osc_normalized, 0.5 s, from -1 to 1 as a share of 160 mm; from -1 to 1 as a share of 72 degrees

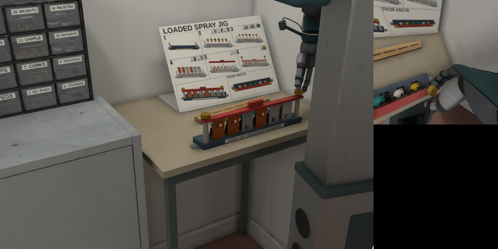R 365 -84 122, -42 42 -80, 58 -56 -60, 38, tips 15 20 125, 24 74 126, 7 74 126. Base. Camera -722 516 551, 89 -20 -42, -23 -97 -2

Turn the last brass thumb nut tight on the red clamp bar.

[0.029, 0.009, 0.000, 0.006, -0.006, -0.826, 0.51, 0.000, 0.000, 0.000, 0.000, 0.000, 0.000, -0.006, 0.001, -0.002, 0.000, 0.000, 0.000]
